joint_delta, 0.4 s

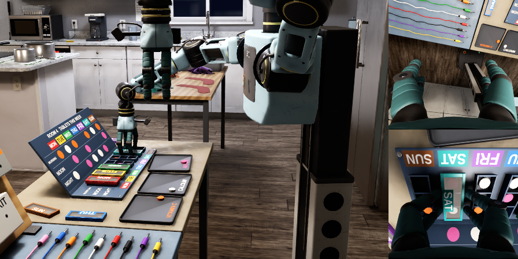R joints 86 57 -115 74 -84 62 115, 509 -408 38, 0 1 -100, 17 99 1, 40, tips 19 -28 130, 19 28 131, -19 28 131, -19 -28 131. L joints 3 125 20 116 -49 93 -58, 358 311 400, 0 0 -100, 0 -100 0, 112, tips 19 66 131, 19 -66 131, -19 -66 131, -19 66 131. Torso joints 733. Base. Camera 318 1277 572, -3 -96 -26, -100 4 -1

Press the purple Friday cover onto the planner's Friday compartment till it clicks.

R552581497629458537552502t500499500i500501500m500501500r500499500 L501500500501500500500500 B500500500
